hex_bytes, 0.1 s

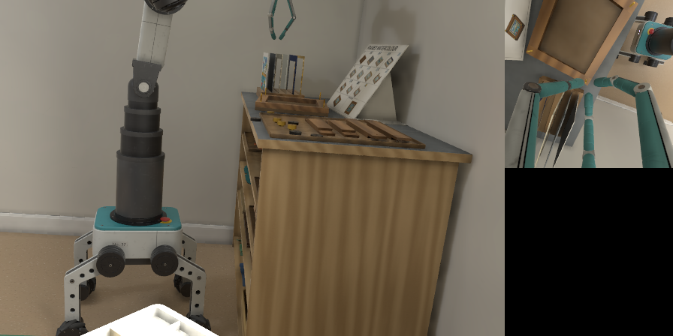R 88 -47 1983, -1 100 -1, -100 0 8, 20, tips 0 -16 200, 14 8 200, -14 8 200. Base. Camera 1016, 2 23 97, 100 -8 0

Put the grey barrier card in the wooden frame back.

7B782180680C8097C4E2D800800800800800800800800800800800800
